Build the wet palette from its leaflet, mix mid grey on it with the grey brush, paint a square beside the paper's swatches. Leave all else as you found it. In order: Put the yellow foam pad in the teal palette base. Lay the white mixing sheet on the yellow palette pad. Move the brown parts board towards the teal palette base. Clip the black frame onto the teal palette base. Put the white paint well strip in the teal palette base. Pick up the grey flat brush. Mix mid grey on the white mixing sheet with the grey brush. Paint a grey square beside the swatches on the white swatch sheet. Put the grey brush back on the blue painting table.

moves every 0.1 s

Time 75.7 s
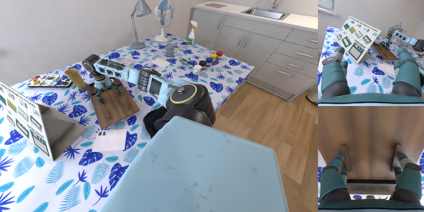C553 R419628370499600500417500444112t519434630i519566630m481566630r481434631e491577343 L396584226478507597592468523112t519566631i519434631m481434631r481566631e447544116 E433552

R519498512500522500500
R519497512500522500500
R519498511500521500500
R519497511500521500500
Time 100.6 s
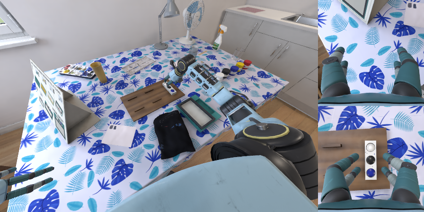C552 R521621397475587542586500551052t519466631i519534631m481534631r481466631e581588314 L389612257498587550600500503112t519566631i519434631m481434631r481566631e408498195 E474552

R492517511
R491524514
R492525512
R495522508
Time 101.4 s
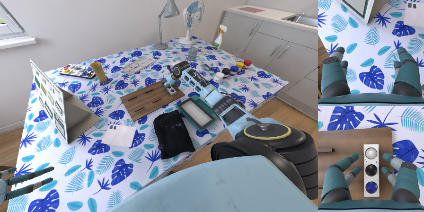C552 R517632402475587541586500552052t519466631i519534631m481534631r481466631e573591315 L389612257498587550600500503112t519566631i519434631m481434631r481566631e408498195 E474552

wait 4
R501499499
hold
hold
Rt500511500i500489500m500489500r500511500
R501499500t500503500i500495500m500495500r500505500
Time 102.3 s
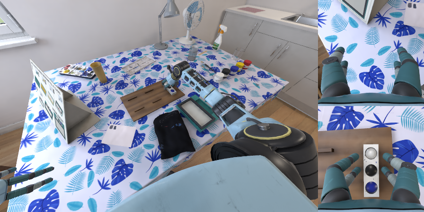C552 R518632402475587542586500552049t519468631i519533631m481532631r481468631e573591315 L389612257498587550600500503112t519566631i519434631m481434631r481566631e408498195 E474552

Rt500503500i500496500
Rt500505500i500495500m500495500r500505500
Rt500504500i500494499m500495499r500505499
Rt500504500i500495500m500495500r500504500
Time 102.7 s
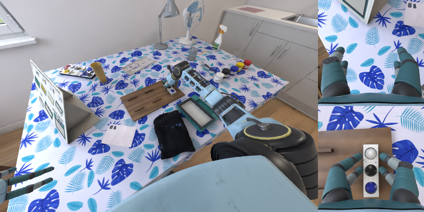C552 R518632402475587542586500552035t519475631i519525631m481526631r481474631e573591315 L389612257498587550600500503112t519566631i519434631m481434631r481566631e408498195 E474552

Ri500496499m500496499r500504499
Rt500504499i500493498m500491498r500509498
Rt500507498i500489496m500486496r500514496
hold
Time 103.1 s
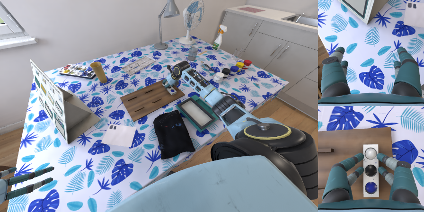C552 R518632402475587542586500552024t519479630i519518629m481525631r481475631e573591315 L389612257498587550600500503112t519566631i519434631m481434631r481566631e408498195 E474552

R501495499i500494498
R501487499t500496502i500508503m500498500r500502500
R505476494t500495502
R512467486m500497500r500503500
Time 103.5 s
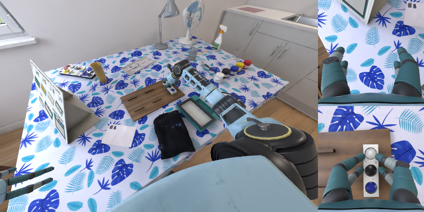C552 R518629402475587542586500551024t519479631i519519630m481525631r481474631e574590315 L389612257498587550600500503112t519566631i519434631m481434631r481566631e408498195 E474552

R523466475r500504500
R536472463500499500500r500505500e550488480
R545482454m500495499
R551491448499498499500r500506499
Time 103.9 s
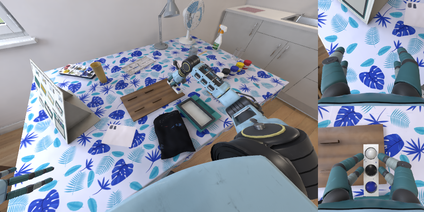C552 R528620392474587543586500551029t519477631i519522631m481526632r481475632e589587310 L389612257498587550600500503112t519566631i519434631m481434631r481566631e408498195 E474552

R549496448m500494499
R543499453499497499500r500506499e556453463
R536500457499497500500m500493499r500507499e544458464
R533501458498497500500e530489457
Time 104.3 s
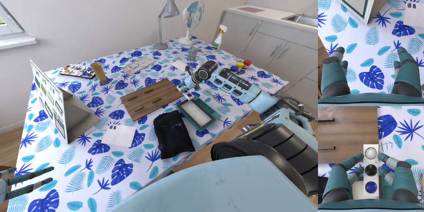C552 R543619378474587543585499553029t519477631i519523631m481525632r481475632e608575297 L389612257498587550600500503112t519566631i519434631m481434631r481566631e407498195 E474552

R538503454498497500500m500492498r500507498e518522443
R547505450499498500500r500508498e510538430
R554507447
R552507451500499498500m500491498
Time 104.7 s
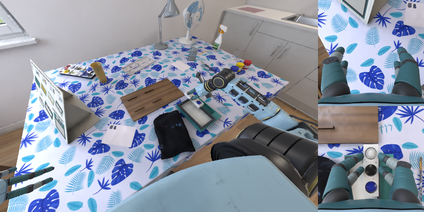C552 R556620363471587541583501556029t519477631i519523631m481525632r481475632e613584277 L389612257498587550600500503112t519566631i519434631m481434631r481566631e408498195 E474552

R544506458r500509497
R531504470
R518503483m500490497
Rr500509497
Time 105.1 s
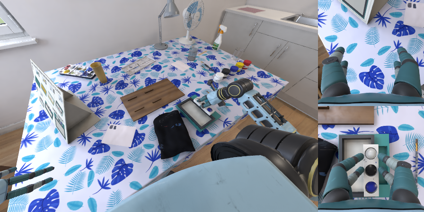C552 R567622352472587541583500556029t519477631i519523631m481525632r481475631e612588261 L389612257498587550600500503112t519566631i519434631m481434631r481566631e407499196 E474552

R503501497m500489497r500510497
hold
Rr500511497
Rm500489497
hold
Rm500488497r500512497
hold
Rr500513497
hold
Rm500487497
R499500499r500513497
Rm500487496r500514496
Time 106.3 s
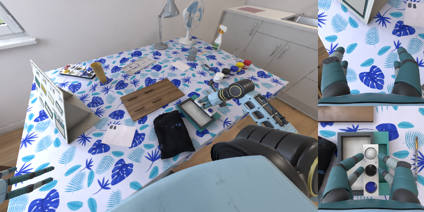C552 R568622352473587541583499556029t519477631i519523631m481525631r481475631e612588260 L389612257498587550600500503112t519566631i519434631m481434631r481566631e407498196 E474552

Rm500486496
hold
Rr500515496
hold
R501500501499500501500m500485496
R507502509497500502500r500516496
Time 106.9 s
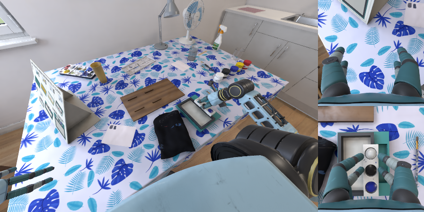C552 R568622352473587540583500556029t519477631i519523631m481524631r481475631e612588260 L389612257498587550600500503112t519566631i519434631m481434631r481566631e407498196 E474552

R514506518494499504500
R518508523493499504500m500485495
R518510522493500504500m500484495r500516495
R513510515496500503500
